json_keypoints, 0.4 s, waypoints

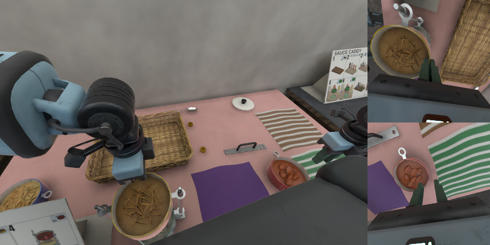R 257 -543 934, 1 0 -100, -21 -98 0, 27. L 349 26 1019, -2 -1 -100, 100 -10 -2, 3. Base. Head -18 46. Camera 164 -25 1367, 66 -22 -72, -31 -95 0
{"right": {"points": [255.9, -543.3, 1053.9, 261.5, -520.2, 933.9, 251.7, -566.4, 933.9]}, "left": {"points": [351.4, 26.5, 1139.4, 360.8, 24.4, 1019.3, 337.6, 26.7, 1019.7]}, "base": [0.0, 0.0, 0.000], "head": [-0.316, 0.801]}

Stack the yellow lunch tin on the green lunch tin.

{"right": {"points": [255.8, -542.5, 1054.7, 261.6, -519.8, 934.6, 251.9, -566.1, 934.8]}, "left": {"points": [351.9, 27.3, 1130.6, 358.9, 24.9, 1010.4, 339.0, 26.8, 1010.9]}, "base": [-0.6, 0.4, 0.000]}
